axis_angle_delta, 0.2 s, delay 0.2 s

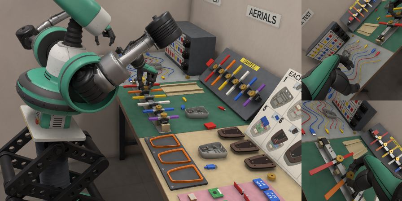R 431 71 74, 0 1 -100, 96 27 0, 17, tips 14 32 124, 24 63 125, 6 64 125, -10 43 56, -22 42 51. L 399 499 174, 0 1 -100, -90 43 0, 50, tips 15 -14 125, 24 -79 125, 7 -80 125, -10 -40 66, -21 -39 59. Base. Camera -245 -1181 670, 45 79 -42, 88 -48 4

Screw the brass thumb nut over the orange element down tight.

right position: 0.1 0.1 0.0; rotation: -0.01 0.00 -1.00 54.1; gripper: 0.2; thumb: 0.3 1.5 -0.5; index: -0.2 -0.7 -0.2; middle: 0.0 -0.9 -0.3; ring: 0.0 -0.1 0.0; little: 0.1 -0.1 0.1
left position: 0.0 0.1 -0.1; rotation: -0.98 0.22 -0.04 0.1; gripper: 5.0; thumb: 0.0 0.1 0.0; middle: 0.0 0.0 0.0; ring: 0.0 0.0 0.0; little: 0.0 0.0 0.0
base: 0.0 0.0 0.0
